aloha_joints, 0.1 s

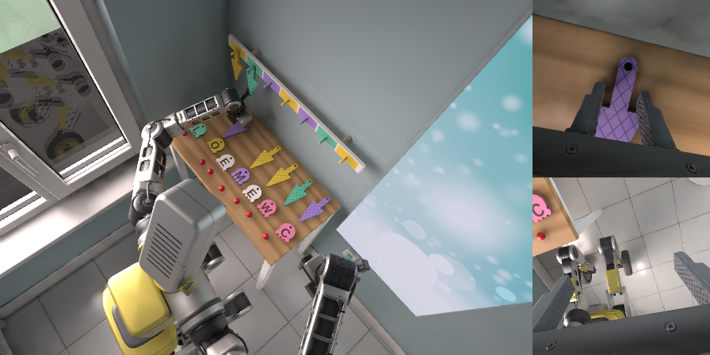R joints -11 141 47 94 144 -105 39, 330 -233 286, 0 0 -100, 0 -100 0, 110. L joints 68 62 -49 82 70 -92 20, 532 436 15, 31 4 -95, 13 -99 0, 36. Torso joints 158. Base. Camera 98 -226 1178, 29 32 -90, 84 -54 8
[1.181, 1.077, -0.861, 1.434, 1.214, -1.603, 0.357, 0.33, -0.194, 2.464, 0.813, 1.645, 2.520, -1.830, 0.685, 1.00, 0.158, 0.000, 0.000, 0.000]

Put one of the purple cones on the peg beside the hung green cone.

[1.180, 1.077, -0.861, 1.434, 1.214, -1.603, 0.357, 0.00, -0.194, 2.465, 0.813, 1.644, 2.520, -1.830, 0.685, 1.00, 0.158, 0.000, 0.000, 0.000]
